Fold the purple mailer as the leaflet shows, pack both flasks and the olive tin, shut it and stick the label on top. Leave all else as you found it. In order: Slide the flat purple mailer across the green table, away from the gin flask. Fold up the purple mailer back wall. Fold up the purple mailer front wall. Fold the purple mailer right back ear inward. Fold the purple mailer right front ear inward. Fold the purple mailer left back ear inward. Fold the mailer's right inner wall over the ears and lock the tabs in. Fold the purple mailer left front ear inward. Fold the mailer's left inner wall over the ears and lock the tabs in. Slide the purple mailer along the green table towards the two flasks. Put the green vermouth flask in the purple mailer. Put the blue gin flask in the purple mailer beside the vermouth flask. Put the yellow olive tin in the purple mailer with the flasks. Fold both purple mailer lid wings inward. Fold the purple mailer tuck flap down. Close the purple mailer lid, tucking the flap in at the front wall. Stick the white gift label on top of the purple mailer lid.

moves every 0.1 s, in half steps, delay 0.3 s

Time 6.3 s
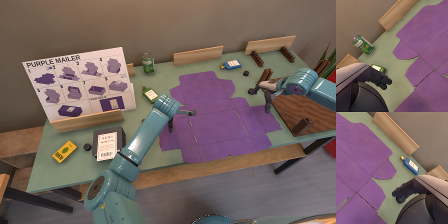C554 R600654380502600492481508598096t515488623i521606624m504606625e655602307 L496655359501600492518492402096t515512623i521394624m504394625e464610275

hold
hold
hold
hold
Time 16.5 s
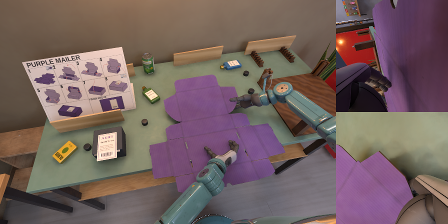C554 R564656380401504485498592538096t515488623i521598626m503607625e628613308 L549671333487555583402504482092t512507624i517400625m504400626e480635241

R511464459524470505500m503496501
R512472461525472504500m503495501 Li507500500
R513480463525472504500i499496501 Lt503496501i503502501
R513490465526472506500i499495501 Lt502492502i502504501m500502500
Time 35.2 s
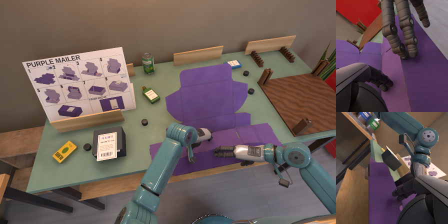C554 R556665317469594517409466524096t515488623i521606624m504606626e631638247 L528671336496600509415501448092t515507624i521400625m504399625e475627259

R512494477520488495500m497495500e554488497
R513492470527482494500 Lt500498500
R519492469528480496500
R532488468529482498500m500500501
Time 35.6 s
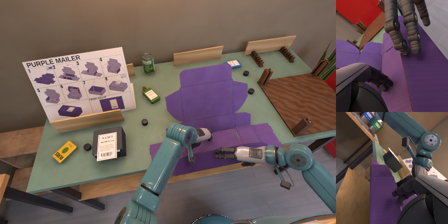C554 R557664315470592524408465516096t515488623i521606624m502603625e638636247 L528671336496600509415501448092t515507624i521400625m504400625e475627259

R555482471525486500500
R579472474521492500500m501502500
R590468484509498500500m502503499
R582472500491506500500m502503499e567452488
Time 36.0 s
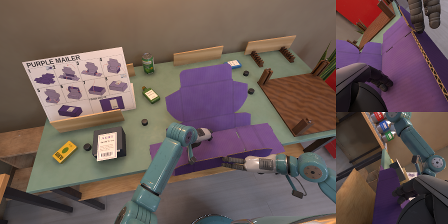C554 R564660308467586539406466497096t515488623i521606624m501603626e652631242 L528671336496600509415501448092t515507624i521400625m504400625e475627259

R568480515479514500500e537470497 Lm501501501
R551488522472518500500m501501500
R542492527468520500500
R542494529468522500500 Lt500498501
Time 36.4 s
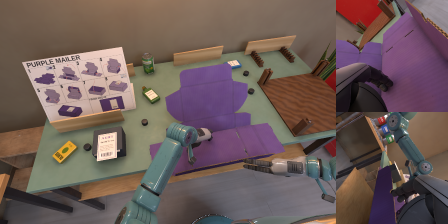C554 R582654308469587537406466501096t515488623i521606624m503606625e667621239 L528671336496600509415501448092t515507624i521400625m504400625e475627259

R542494529468520500500
R541494528468520500500
R539494529468520500500
R541496528469520499500
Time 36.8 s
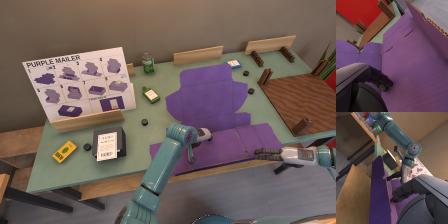C554 R591653312473594520408469523096t515488623i521606624m504606625e670619244 L528671336496600509415501448091t515506624i521400625m504400625e475627259

R542496529470520501500
R541494528469520502500
R541494528468520500500
R539496529468520500500
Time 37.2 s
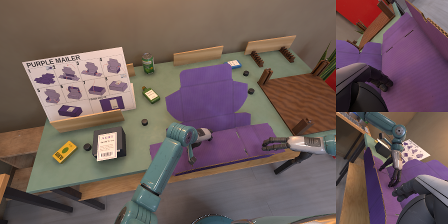C554 R600652317474597502413476543096t515488623i521606624m504606625e673617249 L528671336496600509415501448091t515506625i521400625m504400625e475627259

R533498534470522501500e499498531
R523504540472524500500 Lm502500501
R509508545476526498500
R497514552477528497500
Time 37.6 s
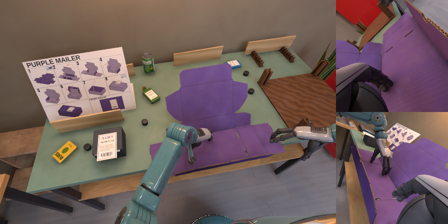C554 R608651323473595483421488560096t515488623i521606624m504606625e674616256 L528671336496600509415501448091t515506625i521400625m504400625e475627259

R490516556480530497500 Lt500498500
R487516558480532497500
R486518556480532497500
R486518556482532496500 Lm501500501
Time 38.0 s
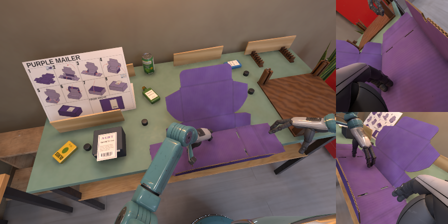C554 R608653333469591472435501576096t515488623i521606624m504606625e670618265 L528671336496600509415501448091t515506625i521400625m504400625e475627259

R487518558482532496500 Lt500498500
R487516558482532496500
R486516556482530496500
R487516555482530496500
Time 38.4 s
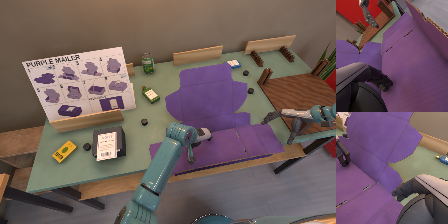C554 R605656345464587467455515588096t515488623i521606624m504606625e663621275 L528671336496600509415501448092t515506624i521400625m504400625e475627259

R489516550483528498500
R492512539487522498500
R495508524492512498500
R497504511497506499500
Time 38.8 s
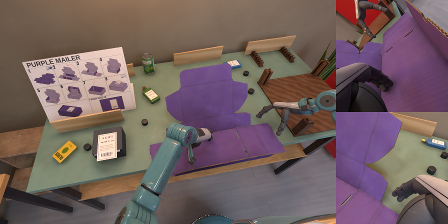C554 R602659357458583464476529593096t515488623i521606624m504606625e655621285 L528671336496600509415501448092t515507624i521400625m504400625e475627259

Lt501498501
hold
hold
hold
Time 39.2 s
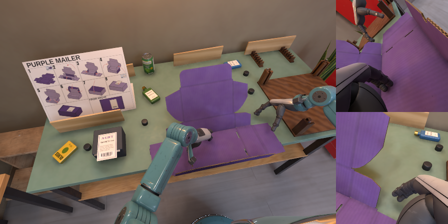C554 R601660359456582463482532593096t515488623i521606624m504606625e652621287 L528671336496600509415501448092t515506624i521400625m504400625e475627259

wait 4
R485512522497500499500t500504501i500496501m500499500
R469522538t500512502i500490501m500493500
R447516525497498499500t500517502i500486501m500488500
R440504495t500514501i500488500m500488500
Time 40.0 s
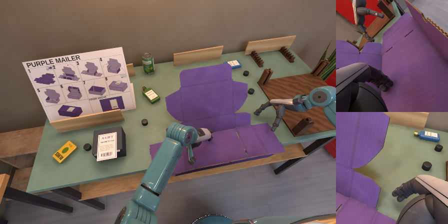C554 R600661361456582463482533593096t515489623i521605624m504606625e651621289 L528671336496600509415501448091t515506624i521400625m504400625e475627259

R451488466503500501500t500504500i500495500m500488500 Lt500499500
R467478445505500502500t500503500i500496500m500495500
R475472439508500502500m500495500
R472470438511500503500t500506500i500496500m500501500 Lm502500502
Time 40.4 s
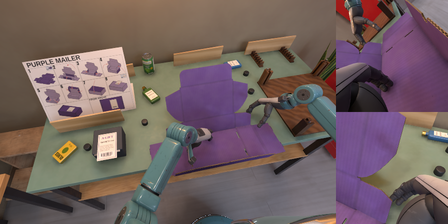C554 R589662361457582462481533592072t515505625i521590625m504592625e645623291 L528671336496600508415501448091t515506624i521400625m504400625e475627259

R455476445513500502500t501513500i500491501m500498500
R441486457514500504500t501519498i500487500m500496499
R430500477511500503500t500496500i501500500m500498500
R428510495508498502500
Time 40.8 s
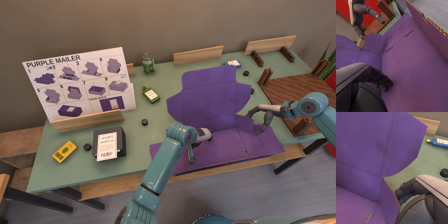C554 R582656348456584469481525595064t515510625i521588625m504589625e648627281 L528670336496600509415501448091t515506624i521400625m504400626e475627259

R440516508i501508499 Lm501499500
R458516515i501505499 Lt501499501
R476512511 Lt501498501
Ri500503500
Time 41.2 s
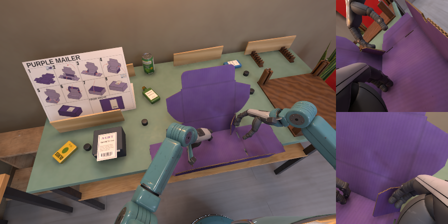C554 R568658346455585474481519596064t515508625i521587625m504587625e640630280 L528670336497600509415502448091t515506624i521400625m504400626e475627259

hold
Ri500501501
Ri500499501
hold
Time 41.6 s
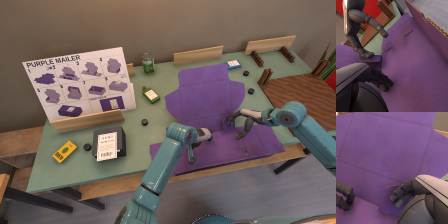C554 R565659347454585474480519596067t515506625i521590625m504587625e637630281 L528671336496600508415501448091t515506625i521400625m504400625e475627259

hold
R505502502i500499500 Lt500499500
R532502500505500502500
R562504500510500501500
R589506496514500504500i500499499
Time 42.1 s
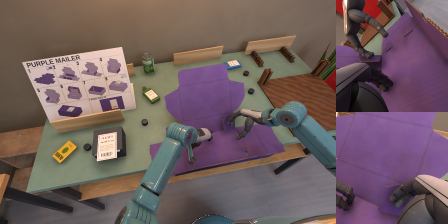C554 R565659347454585474480519596067t515506625i521589626m504587625e638630281 L528671336496600508415501448091t515506625i521400625m504400625e475627259

R604506494516500505500
R610506488518500504500 Lm502499501
R605508475518500504500i500501500 Lt501499500
R583508444517500502500e568472404
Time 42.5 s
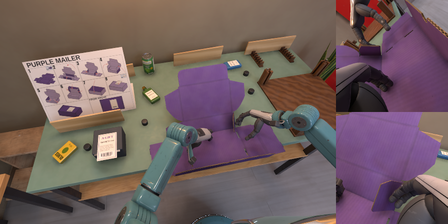C554 R580660347453586481480510597066t515506625i521587625m504587625e652628272 L528671336496600508415501448091t515506624i521400625m504400625e475627259

R555506419515500503500
R518506419511500503500
R484504438505500502500
R455502477
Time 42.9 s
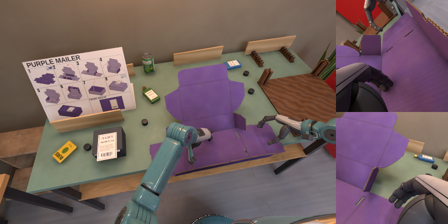C554 R600661338451587493480497598066t515506625i521588625m504587625e667622253 L528671336496600508415501448092t515506624i521400625m504400625e475627259

R442502514
R443500546
R449498561497500499500
R442496556
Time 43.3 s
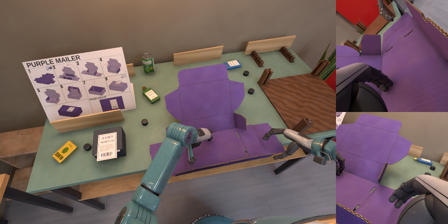C554 R595661329450586497480492598067t515506625i521588625m504587625e662625247 L528671336496600509415501448091t515506624i521400625m504400625e475627259

R430496539496500500500
R424498513t502502499 Lt500499501m501499501
R425500489497502499500t502500500i500499501
R439502473t501504500i500496500m500498500 Lt500498501
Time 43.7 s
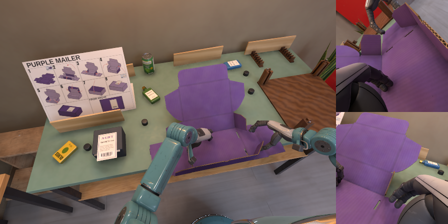C554 R583661339450587495480494598068t514505625i521588625m504587625e651632260 L528671336496600509415501448092t515506624i521400625m504400625e475627259

R457504469t501507500i500494500 Lm501499501
R478504478t501505500i500497500
hold
Rt501494500i500504500m500502500 Lt501500500
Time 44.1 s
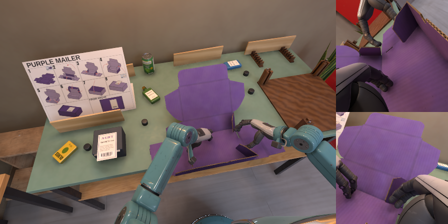C554 R569661337451587494481496598064t514507624i521585625m504587625e641635258 L528671336496600509415501448091t515506625i521400625m504400625e475627259

Rt501493500i500504500
Rt501493500
Rt500494500m500502500
Rm500502500 L500500500500500500500
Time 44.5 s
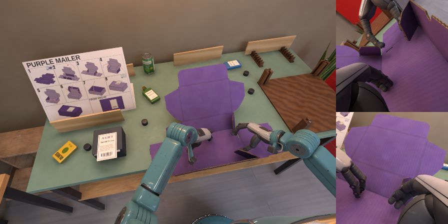C554 R567661335450587494481496598061t515509624i521585625m504586625e640636257 L528671336496600509415501448091t515506625i521400625m504400625e475627259

hold
L501502502t500500499
Rt500499500 Lm499501499
Rt500500499
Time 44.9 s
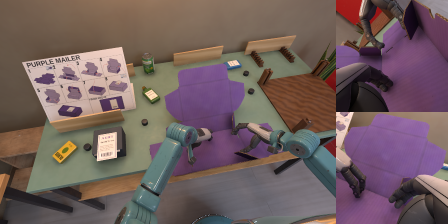C554 R567661335450587494481496598069t515504624i521587625m504588625e640636257 L528670336497600509415502448091t515506625i521400625m505399626e475627259

hold
R499502498t500501500 L501508497498500501500
R500502496 L502516495496500505500
R500482496t500501501 L499518494
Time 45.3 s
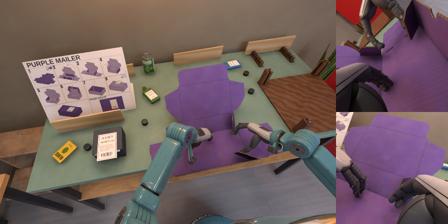C554 R567661335450587494481496598069t515504624i521587625m504588625e640636257 L528670337496600509415501448091t515506624i521400625m504400625e475627259

R499452498m500499500
R492442491494498494500 Lt500500501
R484448475489498485500 Lm501500501
R476468461485496477500
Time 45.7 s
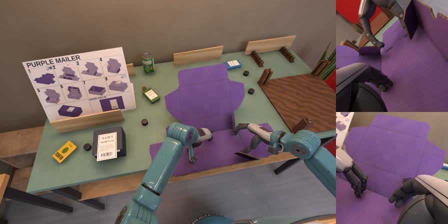C554 R567658334450587494481496598067t515505625i521587625m504588625e640635258 L528671336496600509415501448092t515506624i521400625m503400625e475627259

R474492453480496472500 Lt501500500
R472504449479498471500 Li501501501
R471506448478498469500e464496546 Lm502500501
R475522455481496474500e488490553 L499518494
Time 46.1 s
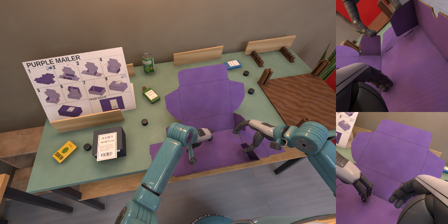C554 R564649327462591486479506598067t515506625i521587625m504588625e633636265 L528671336496600509415501448091t514506625i521400625m503400625e475627259

R482546469486496478500e503490535
R489560481490498487500t500501500e506498506
R496564493e511502487 Lt501500500m502500501
R498554513
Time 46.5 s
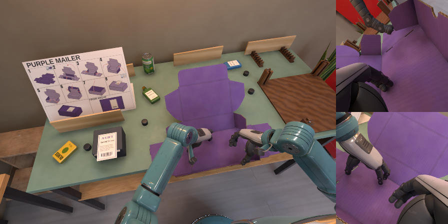C554 R559653316481594472481524595067t515505625i521587625m504588625e629635273 L528671336496600509415501448091t515507624i521400626m504400625e475627259

R494534533 Li501500500
R492524534
R497526523 Lt502500500i501500499
R500520509 L499518494i500500499
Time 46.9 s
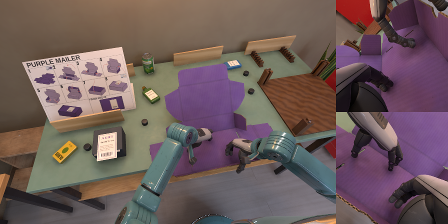C554 R558666317485594469481528594067t515506625i521587625m504588625e629635272 L528671336496600509415501448091t515507624i521400626m504400625e475627259

R501516502m500505502
Rt500500499m500507502
Rm500509502
Ri500503500m500510502 Lm502499502
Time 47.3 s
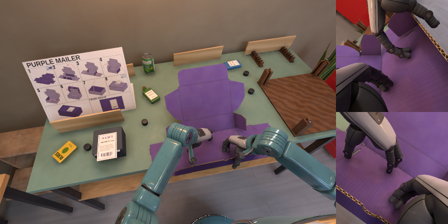C554 R557668320484594470481526595063t515506625i521586625m504582624e629635273 L528671336496599509415501447092t515507624i521400625m504400625e475627259

Rm499512503 L496500493492500502500t502505499i500497500m502494501
Rm499513503 L491474489489498501500t502506498m502492501
Rt500500501i500504500m499515503 L478464489487488498500t500505499i500496500m502494500
Rm499516503 L460472490482478492500t499501500m499499500
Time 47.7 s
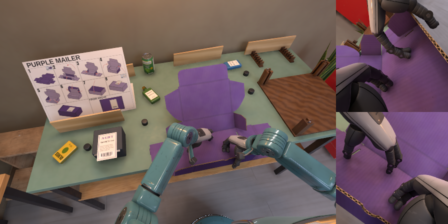C554 R557668321484594471481526595063t515506624i521586625m504581624e629635273 L528670336496600509415501447092t515507624i521400625m504399626e475627259

Rm499517503 L450486489478474489500m499502499
Rt500501500m499518502 L448488490477472488500
Rm500519502 L448490490477472488500m499501499
Rm500521502 L448492490480472488500
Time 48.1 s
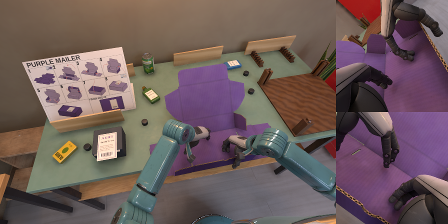C554 R557668321484595471481526595065t515505625i521588626m504582624e629635273 L522665333499600497421498438096t516512623i522395624m505393626e471626258

Rm500522502 L448494493481470490500
Ri499500500m500523502 L448494497482468489500
Rm499524502 L448498502485466490500
Ri500498500m499525501 L448500506488466491500
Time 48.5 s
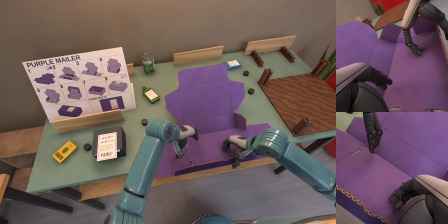C554 R557668320485595471481526595065t515506624i521589625m504582624e629635273 L511662330510598483435493424096t516511623i521395625m504395625e466625254

Rm499526501 L450502510488466491500
Rm499527500 L451502511488466491500
Rm499528500 L451504511489466492500
Rm500528500 L451504511489466492500
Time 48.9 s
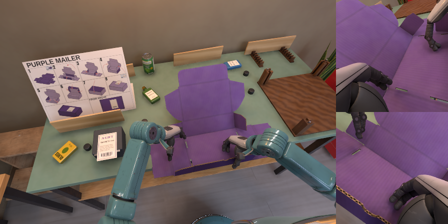C554 R557668320485595471481526595064t515506624i521588625m504583625e629635273 L501661330523595477456489411096t516511623i521395625m504395625e463624251

Rm500527500 L459504514489466492500
Rm500527500 L469506518486466492500
L479508523482468492500
Rm499527500 L485510527482468492500
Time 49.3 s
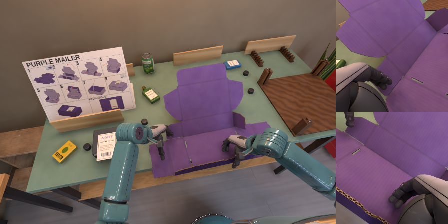C554 R557667320485595472481525595066t515506624i521588625m504586625e629635273 L491662331535591476479483404096t516511623i521395625m504395625e461624249

L491510528482470492500
L492510527480470493500
L503506526483472494500
L522506522485478494500
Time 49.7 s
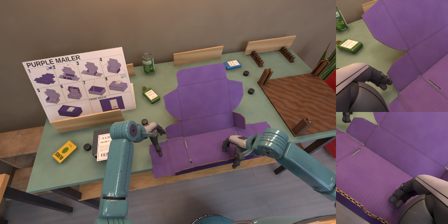C554 R557667320485595472481525595066t515506624i521588625m504587625e629635273 L487663336547585475501471404096t516511623i521395625m504395625e463623254

L543498510491486496500
Rm499526499 L558488497497494499500
L555476476503500501500
L544466457507502501500
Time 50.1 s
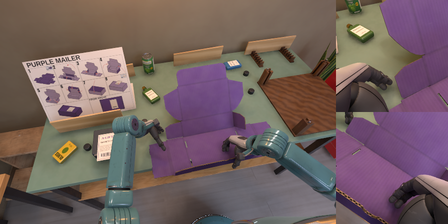C554 R557667320485595472481525595066t515506624i521588625m504587625e629635273 L490663340556579475516460410096t516511623i521395625m504395625e467624259

L544464452513502502500
L558468460517500502500
L569482480518500504500
L575496499518502504500
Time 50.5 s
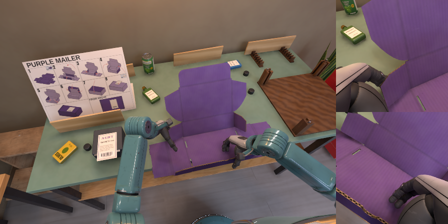C554 R557667320485595472481525595066t515506624i521588625m504587625e629635273 L501657334555580478518463409096t516511623i521395624m504395625e469627251

L569506512513502502500
L554512518i501502501
Rm500523500 L530512517
hold
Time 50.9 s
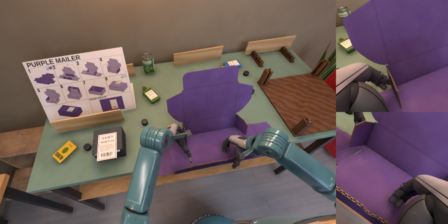C554 R557667320485595472481525595067t515506624i521588625m504589625e629635273 L515654331553584489519476405096t516511623i520394624m504395625e475632247

Rm500522500 L482500496
L454494487497500499500i501500500
Rm499521501 L430500494492500498500e467490491
L417510508485500494500
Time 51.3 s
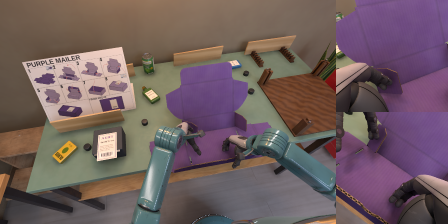C554 R557667321484595472481525595067t515506624i521588625m504590625e629635273 L521656333553584490518477404096t516511623i521396625m504395625e477632248

Rm499520501 L431516520486496487500i500498499
L456518525487490477500
Rm499520501 L476518527491488471500
L487516526491488468500
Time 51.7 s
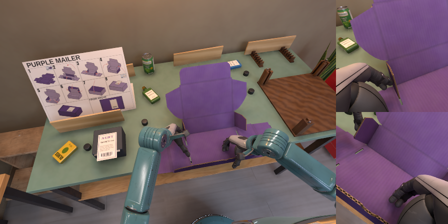C554 R557667321484595472481525595067t515506624i521588625m504589625e629635273 L506656332556582485518470406096t516511623i522397625m504395625e470629248

L491514525491486468500
Rm499519501 L493514525491486468500i500496499
L492514523491486468500
L494514522491486468500
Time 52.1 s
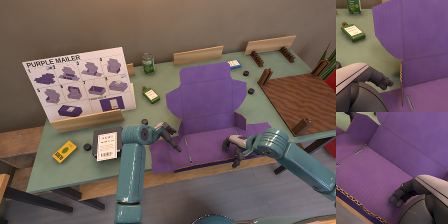C554 R557667321484595472481525595067t515506624i521588625m504589625e629635273 L502659337573566484518459411096t516511623i521399626m504395625e472629251

Rm500519501 L494512522494488473500
L495510516495492480500
Rm500518501 L497508511495494487500
hold
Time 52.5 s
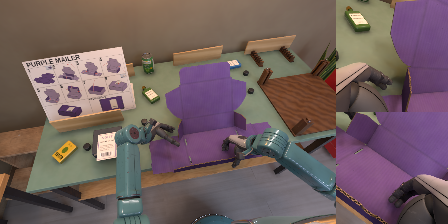C554 R557667321484595472481524595067t515506624i521588625m504589625e629635273 L501660341588546489516450415096t516511623i521396625m504395625e474629255

Rt500499500
hold
hold
Rm499518501
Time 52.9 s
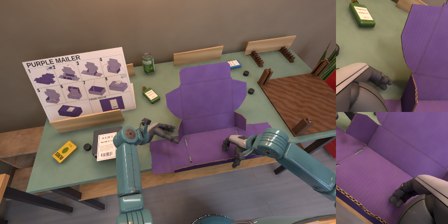C554 R557667321484595473481524595067t515506624i521588625m504589625e629635273 L501661343592538491514447417096t516511623i521396625m504395625e475628256

Rm499517501
Rt500501500 L499504503
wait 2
L525502511505502502500
L549502518513502502500
Rm499516501 L561502519518502504500
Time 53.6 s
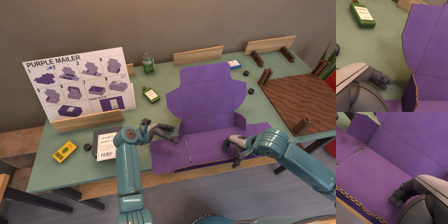C554 R557667321484595472481525595067t515506624i521588625m504589625e629635273 L501661343592539491515447417096t516511623i521396625m504395625e475628256

L553502514521502504500
L533504502528502505500
L513508490535500505500e500514454
L504508482538500506500e496514447
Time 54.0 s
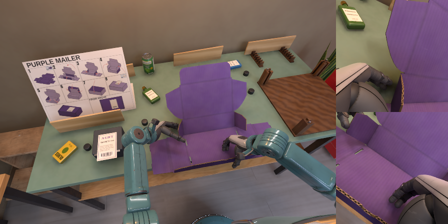C554 R557667321484595472481524595067t515506624i521588625m504588625e629635273 L511662346591541494514456412096t516511623i521396625m504395625e481631255

L504508482538500506500e507514450
L506508485535498510500
L507510487533496514500
Rm500516501 L509512492528492521500e507508459
